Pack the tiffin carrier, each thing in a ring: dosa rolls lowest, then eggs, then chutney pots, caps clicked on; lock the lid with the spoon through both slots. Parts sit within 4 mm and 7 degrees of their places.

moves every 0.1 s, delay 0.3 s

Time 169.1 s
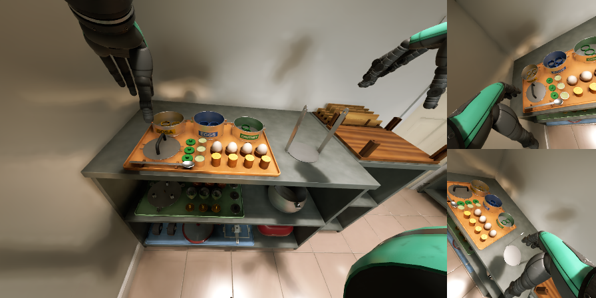C540 R589518327500600500462500593096t515488623i521606624m504606625r487607622l472604602e624535258 L465532317500600499537499407096t515512623i521394624m504394625r487393622l472396602e405507249 E478528

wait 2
Li501500500r500511501l500502501
Li502500500m501500500r500542494l502524507
Li502500500m502500500r502563467l506554496
Lr503551448l507561468
Lr502523457l504537454
Ll502511463
Ll500500484
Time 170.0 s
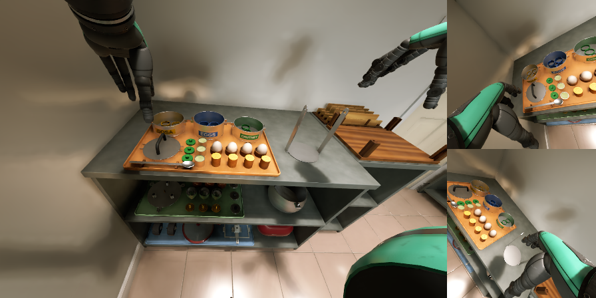C540 R589518327500600500462500593096t515488623i521606624m504606625r487607622l472604602e624535258 L465532317500600499537499407096t515512623i523395624m505394625r488437613l474423609e405507249 E478528

Lr500499495l501500495
Rm500498500 Lr500500498
Ri498500500m500481499r500489501l500498501 Lr500500498
Ri496500500m500456485r500458494l502476507 Lr500500498
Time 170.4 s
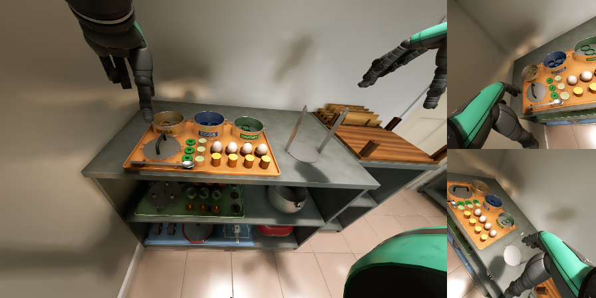C540 R589518327500600500462500593096t515488623i521606624m504606625r487607622l472604602e624535258 L465532318500600499537499407096t515512623i523394624m506394625r490460571l479461562e405507249 E478528

Ri495500500m502445462r502437467l506446496
Rm502459456r503449447l507439468
Ri498500500m502482469r502477457l505461455
Rl501489465
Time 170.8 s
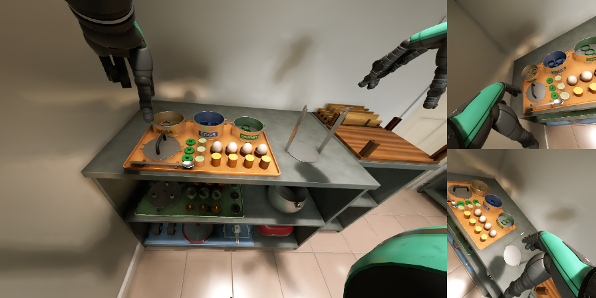C540 R589518327500600500462500593092t515488623i519606624m504584623r487590622l472598605e624535258 L465532318500600499537499407096t515512623i523394624m506394625r490460568l479461560e405507249 E478528

Rm500499494l500500486
Rm500500495r500500498l501500496
R500496499r500500498l501500498 L500495499e500507504
R501488498r500500498l501500498 L501487498
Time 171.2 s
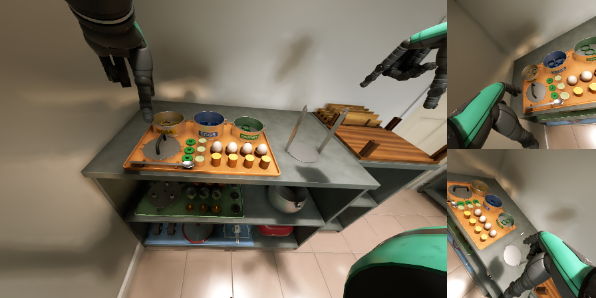C540 R589518327500600500462500593071t515488623i516605624m506544580r490539572l479537570e624535258 L465532318500600499537499407096t515512623i523394624m506394625r490460566l479461560e405507249 E478528

R501481498501500501500r500500498e498491510 L501480498501500500500e509522515
R500483498r500500498l500500499e498492509 L501482499e510522515
R499484500e498490508 L500485500e511517511
R499487501r500501499l500501499e497490508 L499487500e512510507
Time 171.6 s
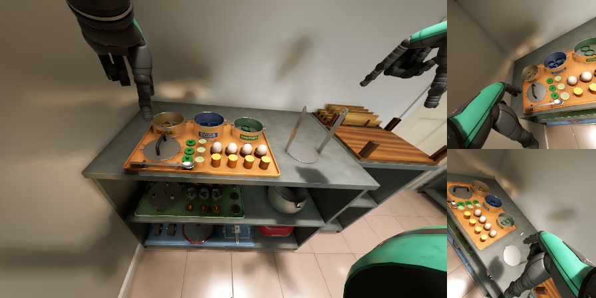C540 R589518327500600500462500593072t515488623i515605624m506543574r490539569l479538562e624534259 L465531318500600499537499407096t515512623i523394624m506394625r490460566l479461560e405509250 E478528

R499491502499500499500r500501499e495495510 L499494501499500500500e513517508
R499499502e495502510 Le511518507
L499504502
hold
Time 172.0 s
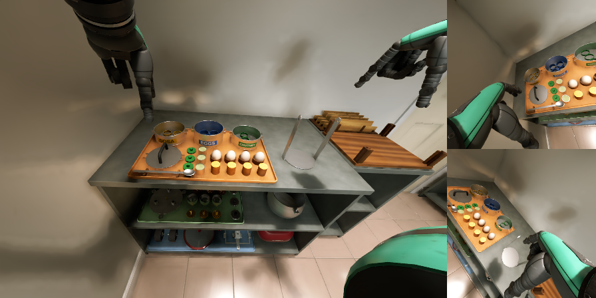C538 R587518331499600501462498593072t515488623i515605624m506543574r490539567l479538560e621539267 L463532321500600501537500407096t515512623i523394624m506394625r490460566l479461560e408524258 E478528

R499499500
hold
B502498497
B508493489
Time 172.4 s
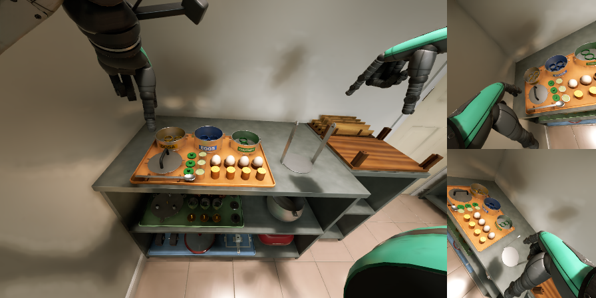C537 R587522333500600500462500593072t515488623i515605624m506543574r490540567l479539560e619543271 L462536323501600499537499407096t515512623i523394624m506394625r490460566l479461560e410532261 E478528

B515485478
B523478467
B529471458
B534467451
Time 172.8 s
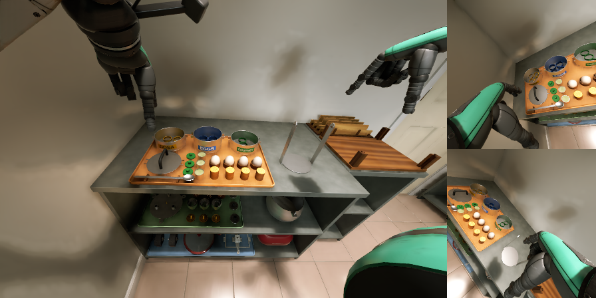C537 R586521333500600501462500593072t515488623i515605624m506543574r490540567l479539560e620543272 L462535323501600500537500407096t515512623i523394624m506394625r490460566l479461560e410532262 E478528

B537463447
B538462444
B537462445
B535465448
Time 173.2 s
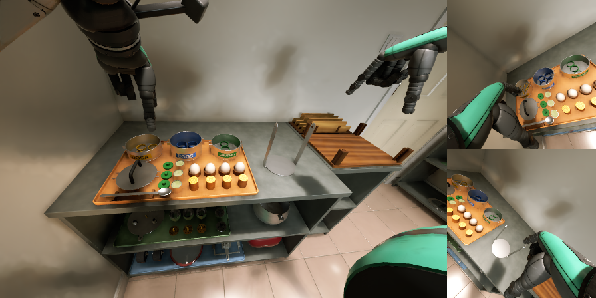C537 R586521333500600500462500593072t515488623i515605624m506543574r490540567l479539560e619543271 L462535323501600500537499407096t515512623i523394624m506394625r490460566l479461560e410532261 E478528

B532469454
B526474461
B520481471
B512488482
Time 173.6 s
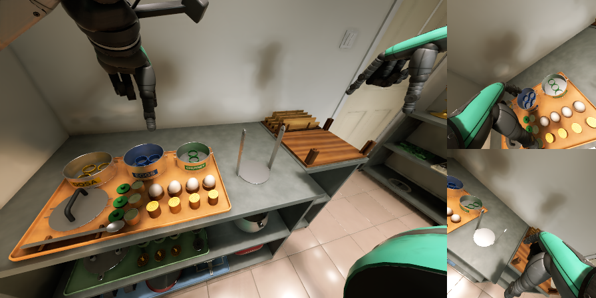C537 R586522333500600500462500593072t515488623i515605624m506543574r490540567l479539560e619543270 L462535323500600499537499407096t515512623i523394624m506394625r490460566l479461560e410532261 E478528

hold
hold
hold
hold
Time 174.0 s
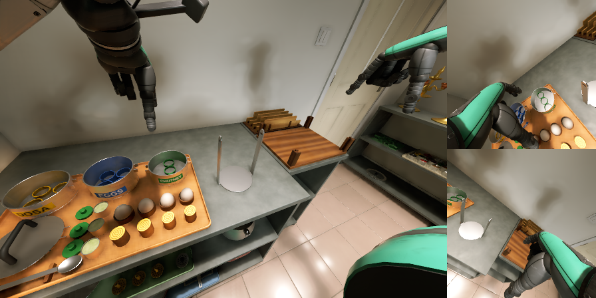C537 R586522332500600500462500593072t515488623i515605624m506543574r490540567l479539560e619543270 L462535323500600499537499407096t515512623i523394624m506394625r490460566l479461560e409532261 E478528

hold
hold
hold
hold
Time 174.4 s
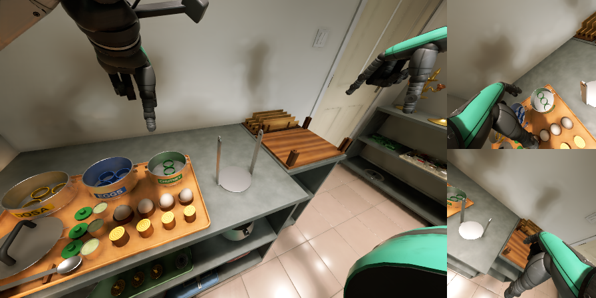C537 R586521333500600500462500593072t515488623i515605624m506543574r490540567l479539560e619543271 L462535323500600500537500407096t515512623i523394624m506394625r490460566l479461560e410532262 E478528

hold
E512508
E537524
E566542
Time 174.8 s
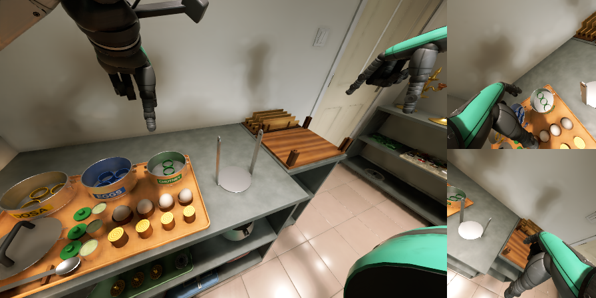C537 R586521333500600500462500593072t515488623i515605624m506543574r490540567l479539560e619543271 L462535323500600500537499407096t515512623i523394624m506394625r490460566l479461560e410532261 E478528

E583553
E577549
E552533
hold
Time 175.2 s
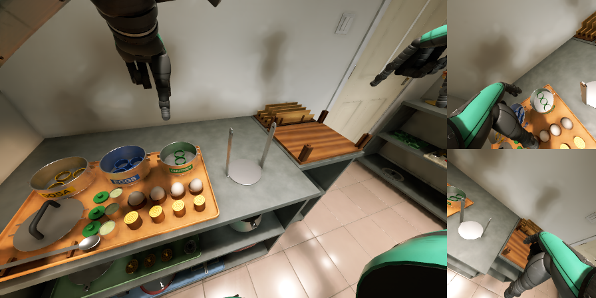C542 R598520323500600500472500596072t515488623i515605624m506543574r490540567l479539560e623541258 L473533327500600500527499404096t515512623i523394624m506394625r490460566l479461560e414530272 E484532

hold
hold
hold
hold
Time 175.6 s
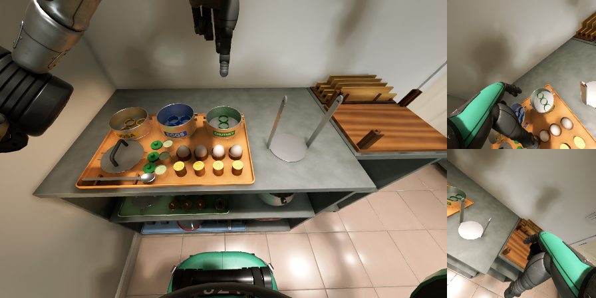C552 R619516297500600500498500600072t515488623i515605624m506543574r490540567l479539560e628537228 L500529332500600500501500400096t515512623i523394624m506394625r490460566l479461560e429526294 E499542

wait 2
R500500500
R500501502
R500502504500499501500
R500503506500498502500
R499505509500498502500e499503506
R499506511500498502500e499505508
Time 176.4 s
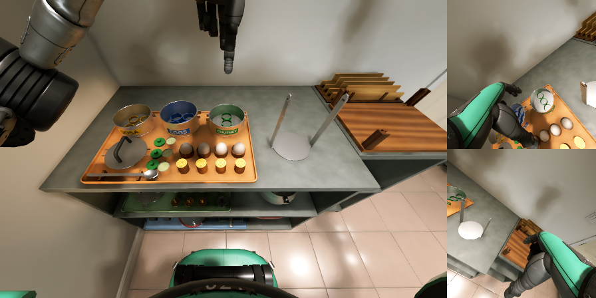C552 R620516296500600500499500600072t515488623i515605624m506543574r490540567l479539560e628537226 L501529332500600500500500400096t515512623i523394624m506394625r490460566l479461560e430526295 E500542

R498506513500497503500e499504508
R498509515500497503500e500502505
R497507517501497503500e499503508
R497509519500496503500e499503509
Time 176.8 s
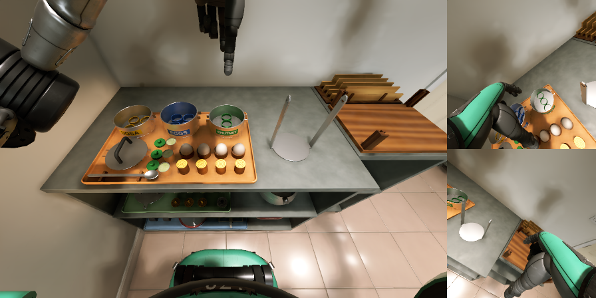C552 R620518299498600500497500600072t515488623i515605624m506543574r490540567l479539560e628538228 L501530333500600500500500400096t515512623i523394624m506394625r490460566l479461560e430526295 E500542

R496508521501496504500e499501510
R494511522500496503500e499502510
R493510523501496503500e498503513
R492510524501495503500e497503515
